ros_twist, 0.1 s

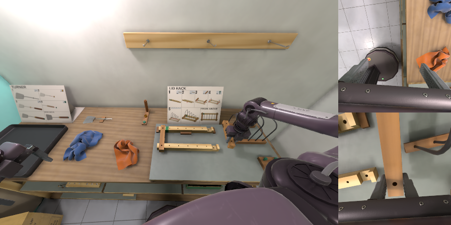R 318 -526 108, 0 0 -100, -53 -85 0, 31. L 398 325 326, 0 0 -100, 84 -54 0, 110. Base. Camera 129 -33 720, 65 -28 -70, -39 -92 0

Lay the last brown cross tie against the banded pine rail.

right_twist: {linear: {x: -0.103, y: -0.049, z: 0.002}, angular: {x: 0.00, y: 0.02, z: 1.13}}
right_gripper: {position: 0.000}
left_twist: {linear: {x: 0.000, y: 0.000, z: 0.000}, angular: {x: 0.00, y: 0.00, z: 0.00}}
left_gripper: {position: 0.110}
cmd_vel: {linear: {x: 0.000, y: 0.000}, angular: {z: 0.00}}
